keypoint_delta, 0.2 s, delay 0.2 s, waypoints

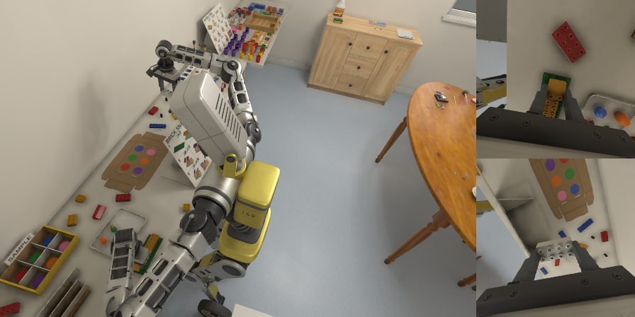R -253 769 1091, 0 100 0, -89 0 46, 62. L -279 1060 393, 0 100 0, -96 0 28, 30. Base. Camera 1892, 7 74 67, 100 -10 0

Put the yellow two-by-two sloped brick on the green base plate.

R500500501491500503509500494 L500518500510500497490500503 B500500500
